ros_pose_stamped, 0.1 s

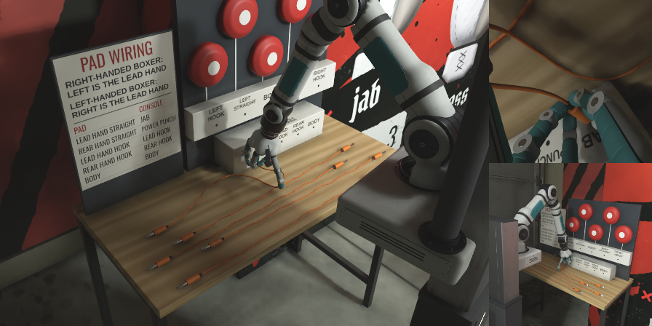R 614 -33 54, 34 -4 -94, 93 -12 34, 92, tips 0 -119 127, 10 -3 148, 14 17 151, -13 17 151, -9 -3 148. Base. Camera -245 955 942, 56 -61 -56, -73 -68 1
pose: {position: {x: 0.6142, y: -0.0330, z: 0.0540}, orientation: {x: 0.739, y: 0.651, z: 0.115, w: 0.129}}
gripper: {position: 0.0922}
thumb: {thumb_x: 0.0000, thumb_y: -0.1186, thumb_z: 0.1270}
index: {index_x: 0.0099, index_y: -0.0034, index_z: 0.1481}
middle: {middle_x: 0.0142, middle_y: 0.0171, middle_z: 0.1514}
ring: {ring_x: -0.0134, ring_y: 0.0168, ring_z: 0.1514}
little: {little_x: -0.0092, little_y: -0.0032, little_z: 0.1481}
base: {forward: 0.0000, left: 0.0000, turn_left: 0.000}

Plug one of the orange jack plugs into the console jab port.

pose: {position: {x: 0.6143, y: -0.0329, z: 0.0520}, orientation: {x: 0.739, y: 0.651, z: 0.114, w: 0.129}}
gripper: {position: 0.0770}
thumb: {thumb_x: 0.0000, thumb_y: -0.1187, thumb_z: 0.1269}
index: {index_x: -0.0009, index_y: 0.0014, index_z: 0.1427}
middle: {middle_x: 0.0061, middle_y: 0.0115, middle_z: 0.1482}
ring: {ring_x: -0.0058, ring_y: 0.0114, ring_z: 0.1482}
little: {little_x: 0.0045, little_y: 0.0025, little_z: 0.1389}
base: {forward: 0.0002, left: -0.0001, turn_left: 0.000}
